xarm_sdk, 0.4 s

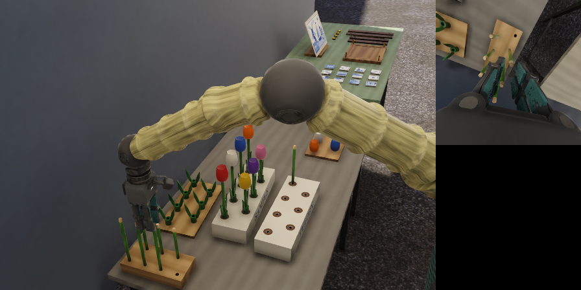R 835 -355 227, 0 0 -100, 31 95 0, 25. Base. Camera 619 574 1043, 1 -85 -53, -100 3 -5
arm.set_servo_cartesian([834.9, -354.8, 227.3, 179.8, 0.0, 162.0])
arm.set_gripper_position(186)
base.move(0.0, 0.0, 0.0)

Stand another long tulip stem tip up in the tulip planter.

arm.set_servo_cartesian([835.7, -354.5, 180.5, 179.9, 0.1, 162.0])
